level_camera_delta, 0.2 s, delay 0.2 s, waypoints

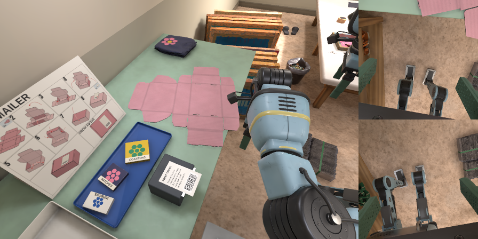R 532 418 519, 0 100 0, 54 0 84, 110. L 227 508 384, 0 100 0, 54 0 84, 110. Base. Camera 641, -1 75 66, 100 2 0

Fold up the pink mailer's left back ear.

R499501502500500500500 L499501502500500500500 B559463541
